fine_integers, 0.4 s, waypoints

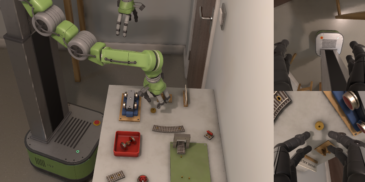R 638 -179 59, 6 19 -98, -93 37 1, 38, tips 18 -27 147, 18 27 147, -18 27 147, -18 -27 147. L 350 169 160, 0 0 -100, 0 -100 0, 126, tips 18 74 147, 18 -74 147, -18 -74 147, -18 74 147. Base. Camera 982 -1266 1148, -28 69 -67, 93 38 1
63787,-17948,5885,-16639,24671,1878,3779,1818,-2695,14678,1842,2684,14665,-1842,2672,14651,-1842,-2656,14652,35040,16896,15988,-31414,2,26,12610,1842,7401,14657,1842,-7407,14654,-1842,-7407,14654,-1842,7409,14653,0,0,0

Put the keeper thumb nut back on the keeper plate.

63617,-17991,1923,-16561,24586,1780,3803,1818,-2702,14676,1842,2668,14666,-1842,2684,14657,-1842,-2622,14704,35021,16894,15992,-31417,1,6,12610,1842,7401,14657,1843,-7408,14654,-1842,-7407,14654,-1842,7409,14653,10,22,-1
